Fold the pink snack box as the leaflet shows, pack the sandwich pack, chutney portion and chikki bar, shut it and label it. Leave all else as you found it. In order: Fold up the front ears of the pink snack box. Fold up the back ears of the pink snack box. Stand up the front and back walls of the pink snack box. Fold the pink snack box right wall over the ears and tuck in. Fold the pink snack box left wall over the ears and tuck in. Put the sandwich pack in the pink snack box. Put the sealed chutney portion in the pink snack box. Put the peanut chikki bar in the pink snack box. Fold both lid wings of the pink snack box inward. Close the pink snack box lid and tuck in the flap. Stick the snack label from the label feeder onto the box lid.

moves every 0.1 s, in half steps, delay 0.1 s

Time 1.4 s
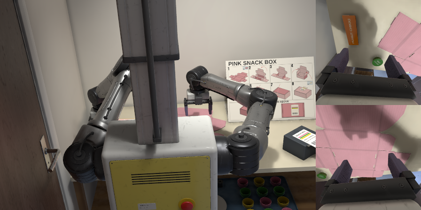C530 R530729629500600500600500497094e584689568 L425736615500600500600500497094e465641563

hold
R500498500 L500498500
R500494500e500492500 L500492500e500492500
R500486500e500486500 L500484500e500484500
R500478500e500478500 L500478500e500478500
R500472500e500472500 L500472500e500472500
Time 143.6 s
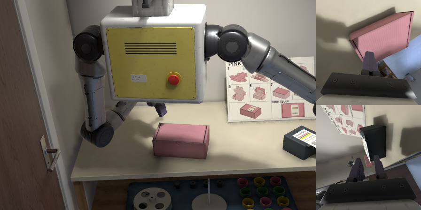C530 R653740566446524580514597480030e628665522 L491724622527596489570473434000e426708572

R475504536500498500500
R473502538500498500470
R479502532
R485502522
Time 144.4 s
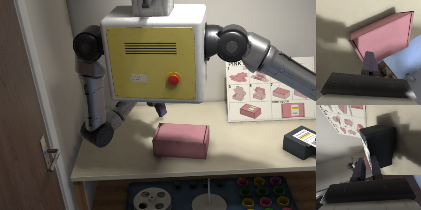C530 R646741576445524580514597480009e630662522 L491724622527596489570473434000e426708572

hold
hold
R513494480
R529484456
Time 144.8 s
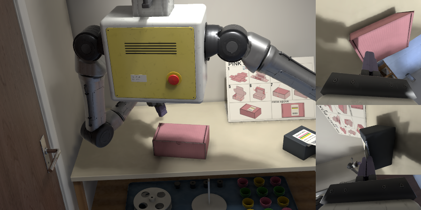C530 R646741576445524580513597480000e630662522 L491724622527596489570473434000e426708571

R544464437
R543446439
R523424464
R497410494
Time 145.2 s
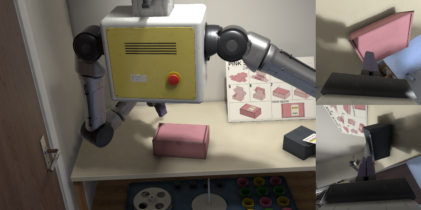C530 R655732564445524580514597480000e634652517 L491724622527596489570473434000e426708572

R463416520504504501500
R433438534507510504500
R411464537510516504500
R404482539513520504500
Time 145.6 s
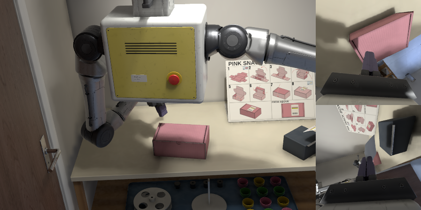C530 R645716568449521583512598483000e641630519 L491724622527596489570473434000e426708571

R402490538513520504500
R402492538513520504500
R403494541513520504500
R403494541513520504500
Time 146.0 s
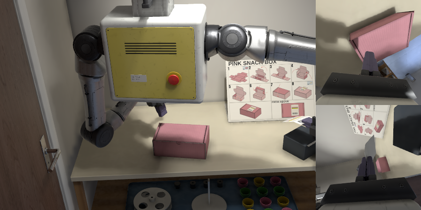C530 R625714577462512592507599490000e641629518 L491724622527596489570473434000e426708572

R402494538513522504500
R404494536514522505500
R404494536514520505500
R402494535513520504500
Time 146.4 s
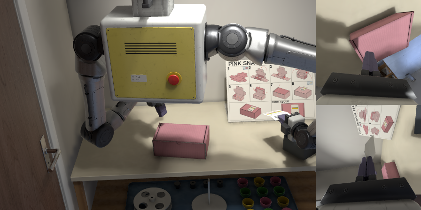C530 R604713585477502597503600499000e636640512 L491724622527596489570473434000e426708572

R401494531513520504500
R401496525513520504500e448590468
R399498521513520504500
R400500520510520504500
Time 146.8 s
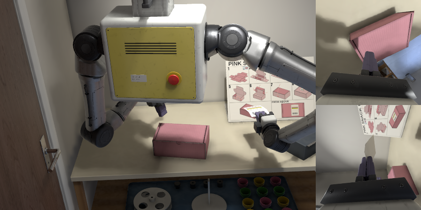C530 R583712591493492599501600508000e625659505 L491724622527596489570473434000e426708571

R399504515502518504500
R397504514492514503500
R397504514485510502500
R397506514479508502500
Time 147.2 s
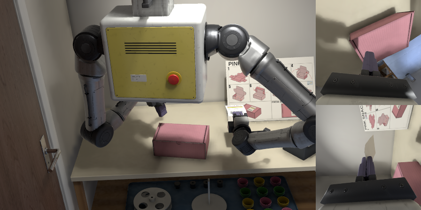C530 R561712595506493600500600507000e607677499 L491724622527596489570473434000e426708571

R397508514478508504500
R396508513478510504500e399560486
R396508513476510502500
R397508514476508502500
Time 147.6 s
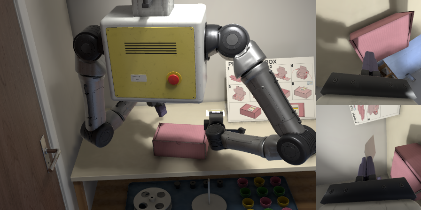C530 R539714598513509599497600491000e585690495 L491724622527596489570473434000e426708571

R397508514478508504500
R400508511478508504500
R418506509476508502500
R442504507479508502500
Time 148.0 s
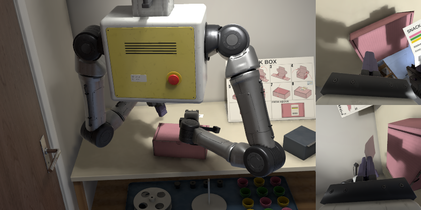C530 R518715601519526595494597475000e560697495 L491724622527596489570473434000e426708571

R470504503486506501500
R490502499494502500500
hold
hold
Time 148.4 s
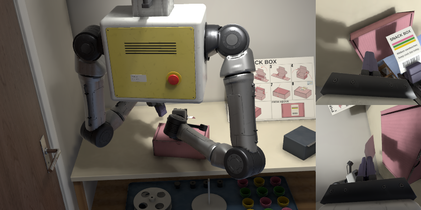C530 R512716601522534591492594467000e554698496 L491724622527596489570473434000e426708571

hold
hold
R501500501
hold
hold
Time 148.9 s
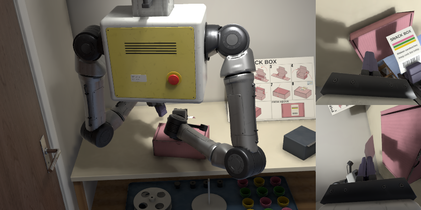C530 R512716601522534592492594467000e554698496 L491724622527596489570473434000e426708571

hold
R500516500
R500534497
R500550497
R498560496e512506514 L504502498
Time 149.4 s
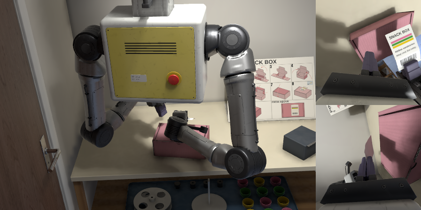C530 R512721601522534592492594467000e554698496 L491724622527596489570473434000e426708571

R498564490 L524508495
R498562487 L548514490500502500500
R498550485 L573520483
R495536487 L586528481499502501500
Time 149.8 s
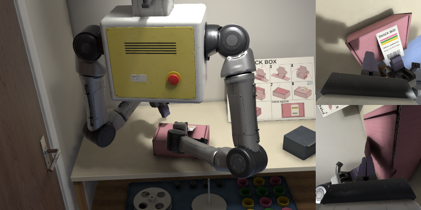C530 R512734599522534592493594467000e556699499 L498726621527596489569473433000e432709571

R498518493 L588536481499502499500
L577544484499502499500
L546550488500502500500
R499500499499500501514 L515546495500502500500
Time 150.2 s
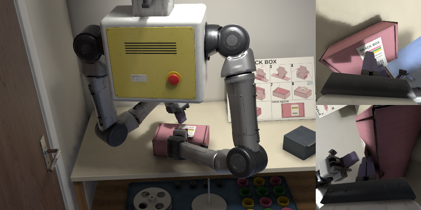C530 R511737598522534592492594467000e556699499 L515735617527596487568472432000e442708572

R499498499 L499530499
R499496499500500500500
R500496500
R498496496
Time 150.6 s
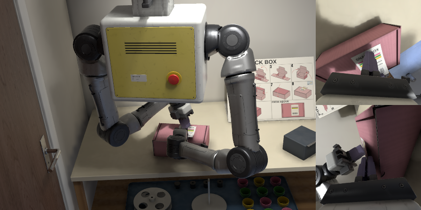C530 R511737597522534591492594467012e556699498 L516739616527595487568472432000e441708571

R493496475
R494496451
R513492433
R540486428 L499502499
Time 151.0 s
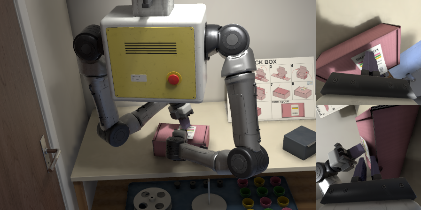C530 R511736591522534591492594467014e558695493 L516739617527595487568472432000e441708571

R564480431e575460455 L497492492
R578476442500500500540 L495484482
R586474448500500500540 L491488462
R584474450500500500540 L487500450
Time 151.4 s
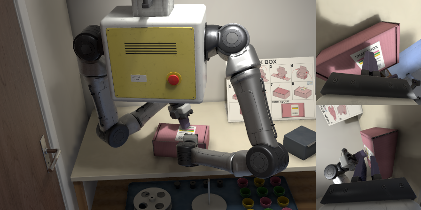C530 R525731577521535591492594466014e575686484 L515737614527596487568472432000e440709568

R583476449501500499540 L489512462
R580476452501502499540 L497516483
R568480462501502499536 L501510499
R550486473500500500500 L500502500
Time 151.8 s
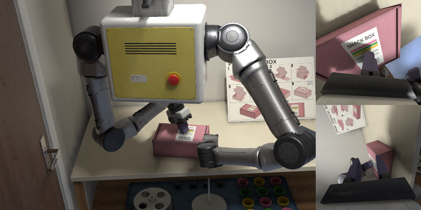C530 R542726566522534591492594467047e592673479 L514739607527596487568472432000e437709564

R524492486 L495490493
R507498495 L494482483
L490488464
L488500448
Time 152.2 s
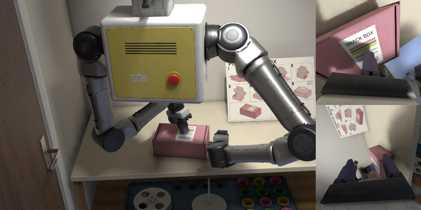C530 R547725563521534592492594467070e595670479 L513737605527596488568472432000e436709561

L491512459
L495516482
L499512499
L500502500500498500500
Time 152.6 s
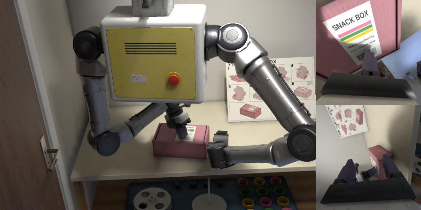C530 R547725563521534591492594467070e595670479 L511739598527596487568472432000e433709557

L501482501501488499500
L500460503503476494500
L490444505503468494500
R500500500 L475438509503468494540
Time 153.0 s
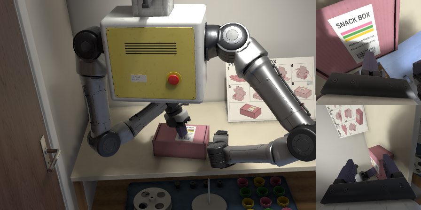C530 R547725563521534591492594467070e595670479 L511734598530595492575471440000e434708553

L457444514503468494540
L441456516503468494540
L431466518503468494540
L431470518503470494540e470490462
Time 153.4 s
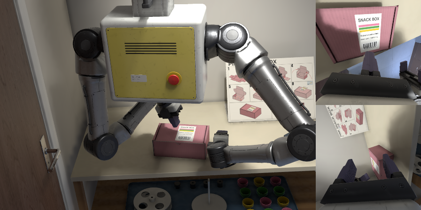C530 R547725563521534591492594467070e595670479 L501723601535594502585468459004e429707546

L444478516504468496540
L461484513504470496540
L480492506503482497540
L494498503501494499535
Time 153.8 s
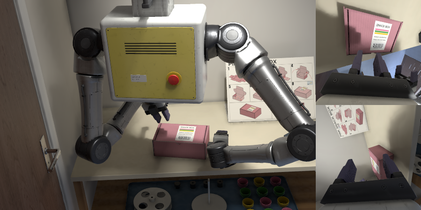C530 R547725563521534591492594467070e595670479 L490718605538592512591466477040e426705539

hold
hold
hold
hold
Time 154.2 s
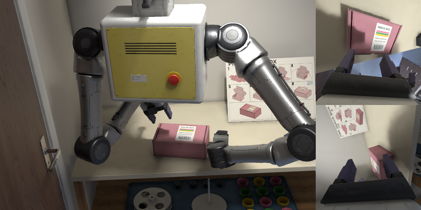C530 R547725563521534591492594467070e595670479 L490718605538592512591465478070e426705539

hold
hold
hold
L501500501
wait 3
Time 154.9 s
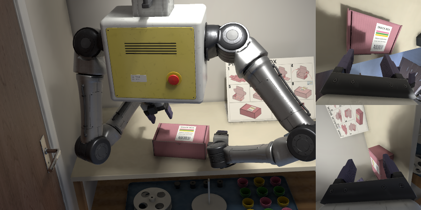C530 R547725563521534591492594467070e595670479 L490718605538592512591466478070e426705539

hold
hold
hold
hold
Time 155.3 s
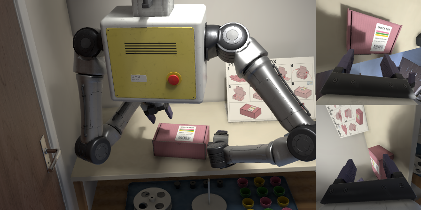C530 R547725563521534591492594467070e595670479 L490718605538592512591466478070e426705539

hold
hold
hold
hold
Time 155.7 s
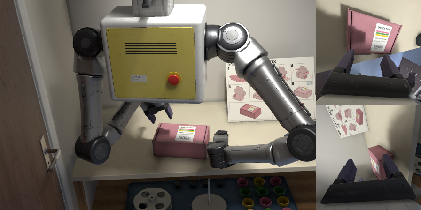C530 R547725563521534591492594467070e595670479 L490718605538592512591466478070e426705539

done
